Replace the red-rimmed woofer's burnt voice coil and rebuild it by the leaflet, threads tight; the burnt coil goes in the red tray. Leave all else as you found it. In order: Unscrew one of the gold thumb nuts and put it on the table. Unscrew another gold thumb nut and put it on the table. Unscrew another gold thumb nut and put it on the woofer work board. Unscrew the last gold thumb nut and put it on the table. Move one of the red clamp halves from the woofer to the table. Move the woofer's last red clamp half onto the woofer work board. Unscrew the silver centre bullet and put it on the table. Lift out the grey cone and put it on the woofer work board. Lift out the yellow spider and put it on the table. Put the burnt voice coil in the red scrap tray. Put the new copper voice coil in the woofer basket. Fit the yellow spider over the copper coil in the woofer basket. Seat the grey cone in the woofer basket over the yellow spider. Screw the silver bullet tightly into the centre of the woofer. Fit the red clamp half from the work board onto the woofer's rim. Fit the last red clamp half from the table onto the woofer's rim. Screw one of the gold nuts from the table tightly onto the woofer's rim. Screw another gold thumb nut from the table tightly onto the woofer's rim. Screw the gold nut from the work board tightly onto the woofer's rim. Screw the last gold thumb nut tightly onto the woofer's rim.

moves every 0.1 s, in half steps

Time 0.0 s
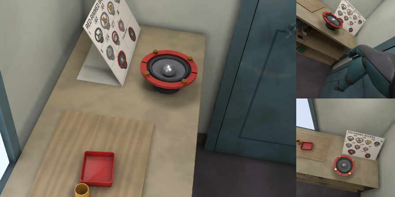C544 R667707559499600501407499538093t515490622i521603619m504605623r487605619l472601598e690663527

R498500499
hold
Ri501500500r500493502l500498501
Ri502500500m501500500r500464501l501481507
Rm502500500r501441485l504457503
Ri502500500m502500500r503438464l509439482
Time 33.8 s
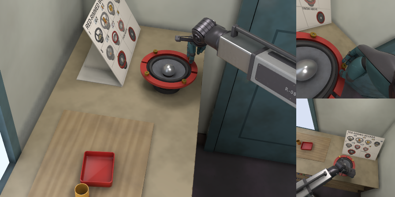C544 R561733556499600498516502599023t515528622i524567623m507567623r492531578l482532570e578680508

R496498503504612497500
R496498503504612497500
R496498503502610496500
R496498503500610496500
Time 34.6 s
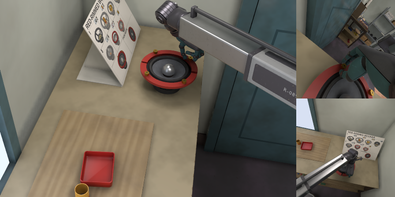C544 R560733556500600501599500487023t515528622i524567623m507567623r492531578l482532570e548680534

R500498500498514499500
R500500500
hold
Rt500504499i500499500m500497500
Rt500506499i500497500m500495500
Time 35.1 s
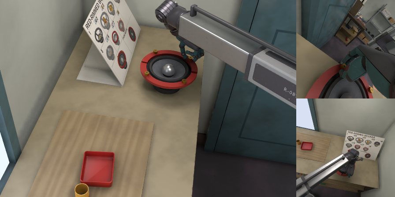C544 R560733556500600500599500485023t515529622i523567623m507566623r492531578l482532570e547680536

Rt500506500
Ri500497500m500495500
Rt500503500i500497500
Rt500498500i500496500m500499500
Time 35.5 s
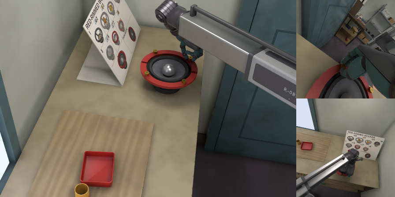C544 R560733556500600500599500485014t515533622i524563623m507562623r492531578l482532570e547680536

hold
Rt501507498m499496499r500500499l500501500
Rt502516495i499495499m499491497r500499496l501500497
Rt502521492i499493498m499489496l502499496
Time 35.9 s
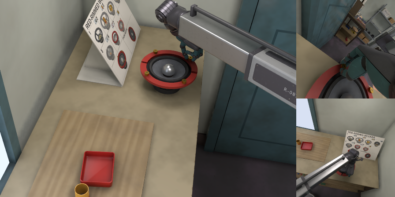C544 R560733556500600500599500485012t515534622i524561623m506561623r492531578l482532570e547680536

R499500502500480500500t501515494i499495498m500492496r500499496l502499496
R500500500500436500500t501515494i499493498m500491496r500499496l502499496
R500500500498402499500m500490496r500499496l501499496
R500500500498390499500t501516494r500499496l501499496
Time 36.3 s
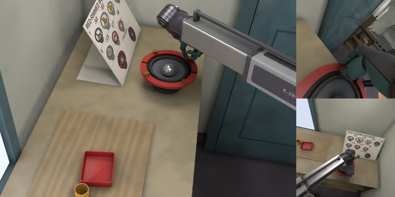C544 R560733556500600500599500516010t516535622i523560622m506560623r492530574l484531564e550680526

R500500500500388500500t501519492i499492498m499489495r500499496l501499496
R500500500501390503500t501521491m499488495r500499496
R500502500501390503500t501522490i498491497m499487494r500499496l500500498
R500502500500388500500i498492498r500499496
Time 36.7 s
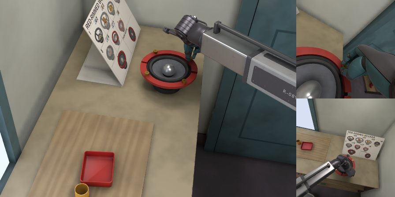C544 R560733556500600499554501584009t515535622i524559622m506559623r492529569l484530560e567680510

R500502500499390502500m499488495r500499496l500501499
R500502500498390504500
R500502500500390504500t502520492m500489495r500500497l500501499
R500502500501392503500t502516494i499494498m500491496l500501499
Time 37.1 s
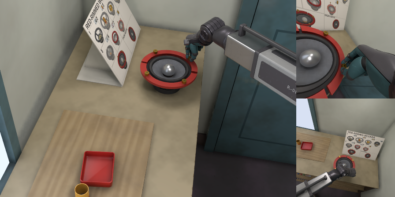C544 R561733556501600499464501593008t515536621i523559622m505559623r492528566l483530558e587679510

R500502500499394502500t501512496i499496499m500493497
R499502502496392503500t501510497i499497500m500494498r500501498
R499502502496390503500t501508498i499498500r500501498
R497502501496390503500t501507498m501495498
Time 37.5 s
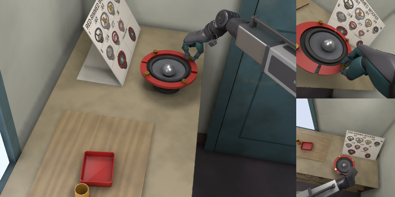C544 R561733556502600500408502538009t514536622i523560622m506560623r492529565l483531557e597679526

R497502501496390503500i500498500
R497502501496386503500t501506498i500499500m500496498l501500502
R497502501495388502500r499501500l501500503
R497502501496388500500r499501501
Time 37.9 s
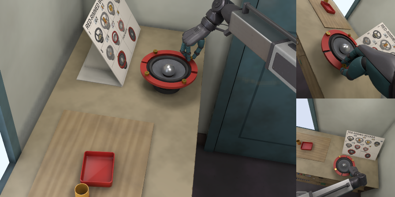C544 R561733556500600501410501457010t515535622i524560622m506560623r492529565l483531557e593680547

R497502501496388500500t500508497i499498499m500495498l500500503
R497500501496388498500t501511496i499496499m500494498r500500499l501500501
R497500501496408498500t500507498i500498500m500496499
R498500499496450498500t500501500i500499500m500499500r500500499l500500499
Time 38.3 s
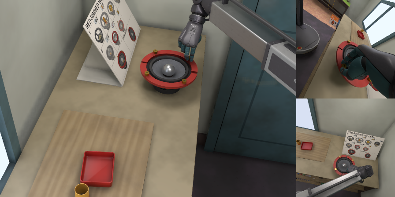C544 R561733557499600501466501406010t515535622i523560622m506560623r492530566l483531558e577680560

R498500499496484498500t500499500i500501500m500501500
Rt500499500
Rt500499500m500501500
Rt500499500i500501500m500502500
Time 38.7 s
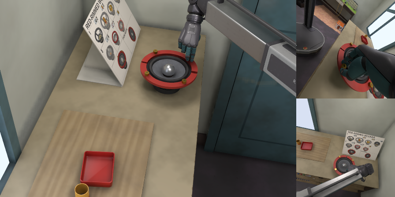C544 R561733556500600500473500404013t515533622i524561623m506561623r492530566l482531558e575680561

Rt500495500i500504501m500505500
Rt500494499i500505500m500507499r500500503l500500506
Rt500496500i500504500m500505500r499502505l500501506
Rm500502500r499501509l500500506
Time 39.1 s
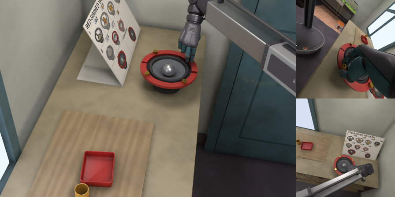C544 R561733556500600500473500404023t515528622i524566623m506567623r492530569l482531561e575680561

R498500499500516500500l501500506
R498500499501560498500t500501500r500500505l500500506
R501500498501596498500r500501503
R501500498502610501500r500501502
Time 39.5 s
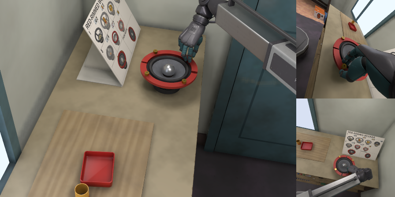C544 R561733557501600499430500429023t515528622i524566623m506567623r491531577l482531568e584680557

R499500497502610501500l500501502
R499500497502610501500r500500501l500501502
R499500497504610502500l500501502
R499500497504612502500
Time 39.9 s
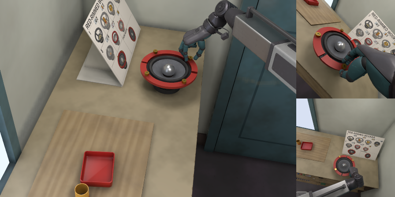C544 R561733556501600499400501504023t515529622i524566623m506567623r491532578l482532570e597680539

R499500497503612499500
R498500499503610499500
R496500498504610500500
R496498498504608500500
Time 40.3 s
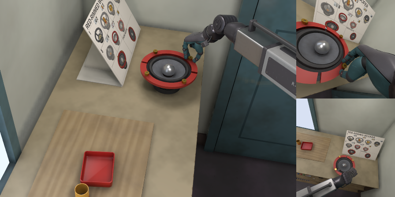C544 R561733556500600498436502576023t515529622i524566623m506567623r491532578l482532570e594680518

R496498500505606498500m501499500
R496498500504608497500
R497498501504610497500
R496498503504612497500
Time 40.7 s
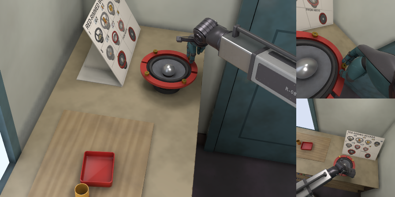C544 R561733556499600498512502599023t515529622i524566623m507566623r491532578l482532570e579680508

R496498503504612497500m499500500
R496498503502612496500
R496498503502612496500
R495498502500610496500
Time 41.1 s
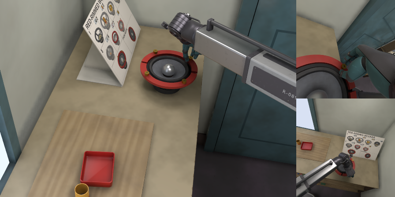C544 R560733556499600500581501558023t515529622i524566623m506566623r491532578l482532570e559680515

R497500501499612497500
R497500501499612497500
R499498502499598497500
R499498502497556496500
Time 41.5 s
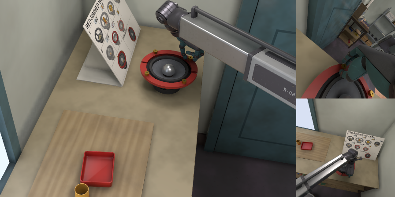C544 R560733556500600501599500488023t515529622i524566623m506566623r491532578l482532570e548680534

hold
R498500499498502499500
hold
Rt500503500i500498500m500498500
Rt500505500i500496500m500495500
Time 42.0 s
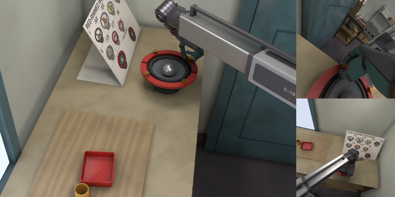C544 R560733556500600500599500485020t515530622i524566623m506565623r491532578l482532570e547680537

Rt500505500i500496500
Rt500505500i500495500m500495500
Rt500502500i500499500m500499500
Rt501508497i499497499m500496498r500499498l501500499
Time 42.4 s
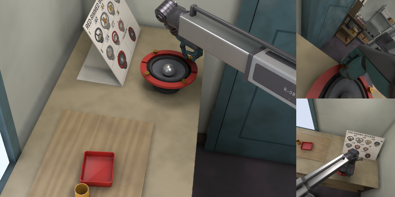C544 R560733556500600500599499485013t515533622i524562623m506561623r491532578l482532570e547680537

Rt502516493i499493498m500493496r500499496l501499496
Rt503521490i498490497m500490495l502499496
R500500500500486500500t502520491r500499496l502499496
R500500500499446502500i499490498m499490496r500499496l502500496
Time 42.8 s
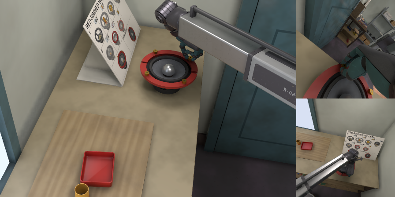C544 R560733556500600499600500495009t516536621i523560622m506560622r491530575l483531565e547680535

R500500500499408502500r500499496l501499496
R500500500500392500500r500499496l501499496
R500500500500390500500r500499496l500499496
R500500500502390501500t502518492i498493498m501492496r500499496
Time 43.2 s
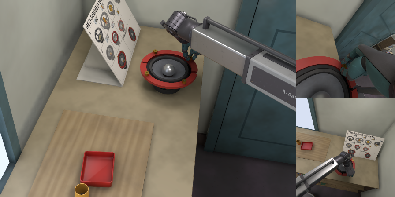C544 R560733556500600499573501568008t515536621i524558622m505559622r492529570l484530560e556680518

R500500500502390501500t502517493i498494498m501493497r500499496
R500500500499390502500t502516494i498495499m501494498r500499496l500501498
R500502500499388502500r500500496
R500502500501390503500r500500496
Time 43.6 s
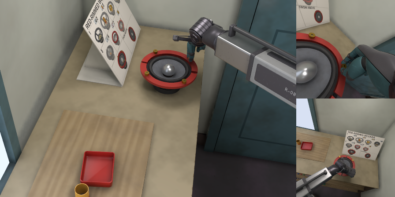C544 R560733556501600499498501600009t514535621i523559622m506560622r492528566l483531557e576679508

R500502500501390503500t503515494
R500502500498392504500r500500497l501500500
R500502500498392504500
R497502501498392504500t503515494i499493498m499492496
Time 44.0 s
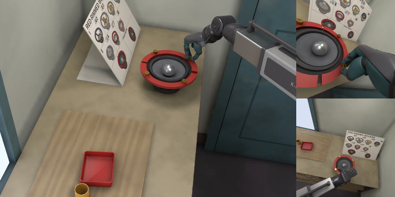C544 R561733556501600500426501568009t515536621i523560622m506560623r492528565l483531556e593679515

R497502501496390503500t503517493i499492498m499491496
R497502501496388503500t503518493i499491498
R497502501496388503500t503519492m500491496
R497502501496390503500
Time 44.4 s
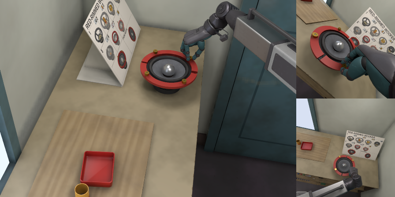C544 R561733556501600501400501502008t515536621i524559622m505559622r492528565l483531556e597680536

R497502501497390501500t503518492i498493498m500492496
R497500501496388500500t503517493m500493497
R497500501496388500500t502516494i499494498
R497500501496388500500i499494498
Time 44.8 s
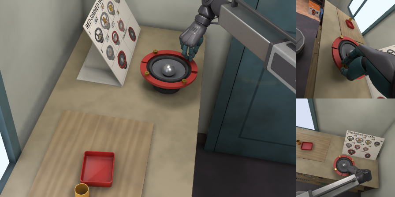C544 R561733556500600501432501427008t515535621i523559622m506559622r492528565l483531556e587680555

R497500501496400498500t502512496i499495499m500495498
R497500501496440498500t501504499i499499500m500499500r500500499
Rt500499500i500501500m500501500r500500501l499500500
Rr499500500l499500500
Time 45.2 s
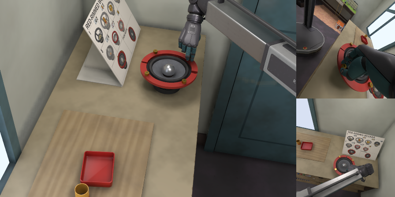C544 R561733556500600500473500404011t515534622i523560622m506560622r492528565l483531556e575680561

Rt500499499i500501500m500501499r500500499l501500500
Rr500500499l501500500
Rt500497500i499503501m500503500
R498500499t500495500i500506500m500506500r500500503l500500505
Rt500496501i500506500m501507501r500501506
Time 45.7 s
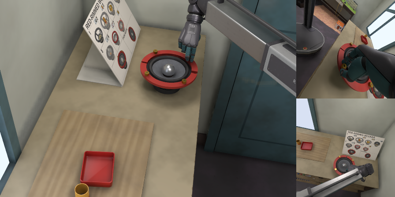C544 R561733556500600499472499404020t515530621i523565623m506565622r492528567l483531558e575680562

Rm501504501r500500506l499501510
R498500499500510500500i500501500m501501501r499503506l499500506
R498500499501550498500m500499500r499502505
R500500500503590499500r499502505l500500505
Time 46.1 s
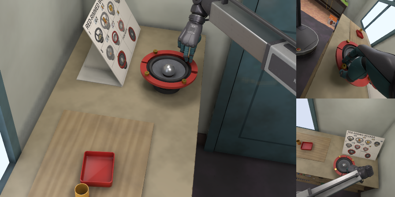C544 R560733557501600500449500414023t515529622i523567623m506567623r491531574l482531565e579680560

R501500498502606501500
R501500498502612501500r500501503l500502505
R499500497502610501500l500501502
R499500497502610501500l500501502
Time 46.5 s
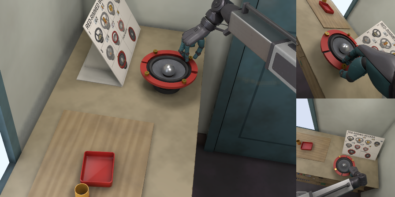C544 R561733556501600499402501479023t515529622i523567623m506567623r491532578l482532570e594680545

R499500497502612501500l500501501
R497500496502610501500
R496500498504612500500
R498500499504612500500
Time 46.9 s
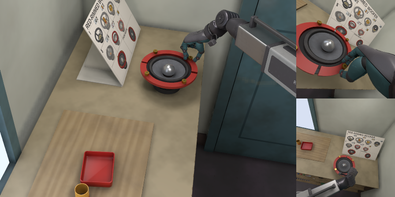C544 R561733556501600498419502559023t515529622i523567623m506567623r491532578l482532570e596680524

R498498499504610500500
R496498498504606497500
R496498500504608497500
R496498503505612498500
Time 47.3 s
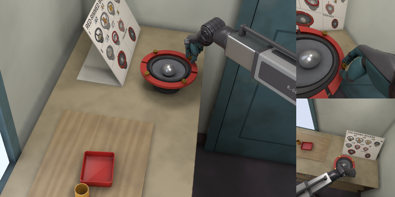C544 R561733556499600498486502599023t515529622i523567623m506567623r491532578l482532570e585679509

R496498503504614497500
R495496502504612497500
R496498503502610496500
R497498501502612496500
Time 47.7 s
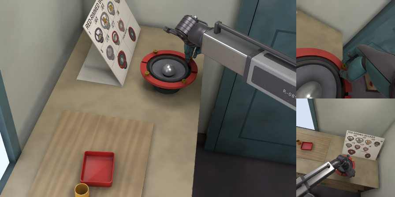C544 R561733556498600499564501577023t515529622i523567623m506567623r491532578l482532570e564680512

R497498501502612496500
R496498503500612496500
R496500503499612497500
R497500501499604497500
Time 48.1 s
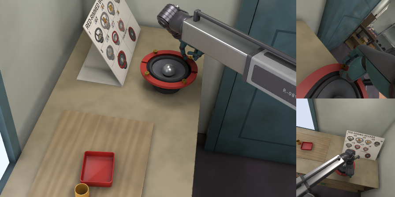C544 R560733556499600501599501514023t515529622i523567623m506567623r491532578l482532570e549680528

R497500501496566498500
hold
R500498500498504499500
hold
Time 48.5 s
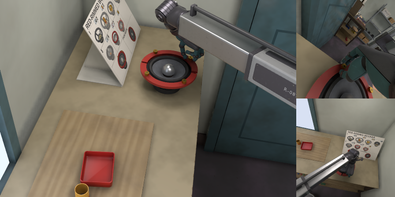C544 R560733556500600500599500485023t515529622i523567623m506567623r491532578l482532570e547680537

hold
R500502500
Rt500502500i500496500m500499501
Rt500505500i500493499m500496500
Rm500495500
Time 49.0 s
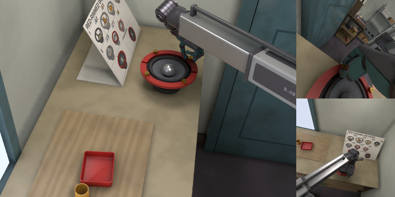C544 R560733556500600500599500485019t515530622i523564623m506566623r491532578l482532570e547680537

Rt500505500m500494500
Rt501501500i501500500m500499500
Rt501505498i500498500m500499499r500499498l501500499
R498500499500492500500t501506497i500497499r500499496l501499496
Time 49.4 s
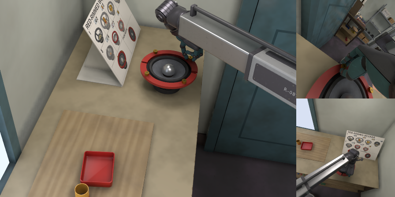C544 R560733556500600500599500485013t515533622i524561623m506562623r491532578l482532570e547680537

R498502499500454500500t501507498i499496499m500497499l502499496
R500500500500412500500t500505499r500499496l501499496
R501500498500394500500t500505499r500499496l501499496
R501500498500388500500t499507498r500499496l501499496
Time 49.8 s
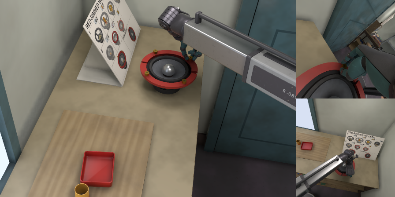C544 R560733556500600499596500528011t516534622i523560622m506561622r491531574l483531565e552680523

R501500498500388500500t499508497i500496499m500497499r500499496l501500496
R501500498500388500500t499509497r500499496l501500496
R500500500501388503500t499510497i499495499m500496499r500499496
R500502500501388503500t499510496m500496498r500499496l501500497
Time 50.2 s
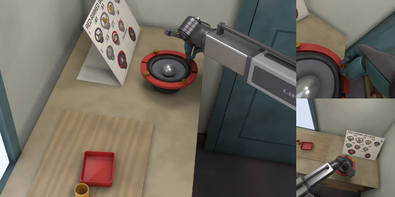C544 R560733556501600499544501590009t516535621i524559622m506560622r492529570l483531560e569680509

R503502499499388502500r500500496l500500498
R500502500499390502500r500500496l500500498
R500502500501390503500
R502502501500392504500t499509497r500500496
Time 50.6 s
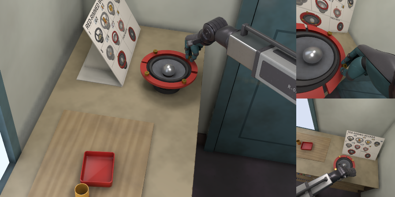C544 R560733556502600499453501589009t516536621i523559622m506560622r492529566l483531557e588679511

R501502503498392504500
R499502502498390504500
R499502502498388504500
R499500502496386503500
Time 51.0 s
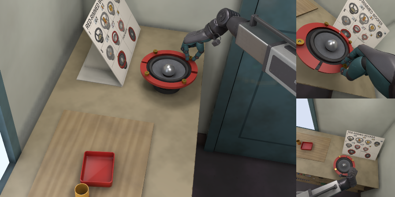C544 R561733556501600500404501526009t515535621i523558622m506560622r492529564l483531556e598680529

R498500504497388501500
R498502504497388501500
R498500504496388500500
R496500503496388500500
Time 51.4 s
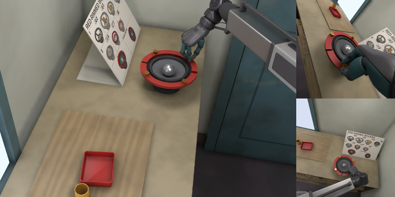C544 R561733556500600501416501446009t515535621i523558622m506560622r492529564l483531556e591680550

R497500501496390500500
R497500501496394500500
R496494503498432499500
R497490501498474499500
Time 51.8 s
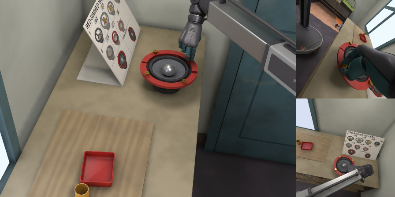C544 R561733557499600500470500404009t515535621i523559622m506561622r492529564l483531556e576680561

R496490498
hold
hold
hold
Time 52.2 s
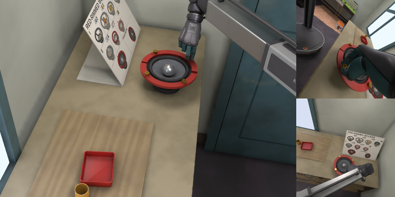C544 R561732556500600500473500404009t515535621i523558622m506561622r492529564l483531556e575679561

R498496499501522498500
R496490498501544498500t500508497i500497499
R489476495500556500500t500507498m500496499
R476466486500556500500t500506498i500498500
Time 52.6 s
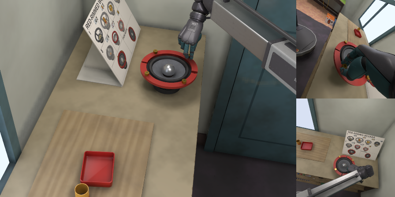C544 R560730556501600500453500412009t515535621i524558622m506561622r492529564l483531556e580677559

R450474465
R424490446501508503500t500506498
R411498437502524501500m500496498l501500502
R412500433500554500500t500505498r500501499
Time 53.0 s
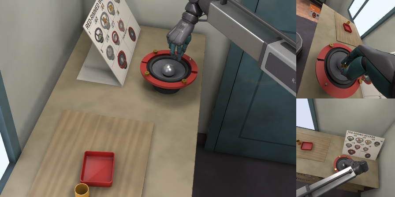C544 R545726546501600500431501428010t515535621i524558622m506561623r492529564l483531556e573674546

R415500428502572501500
R418500427502576501500m499497499
R419498423501578503500i499499500
R420500422501578503500
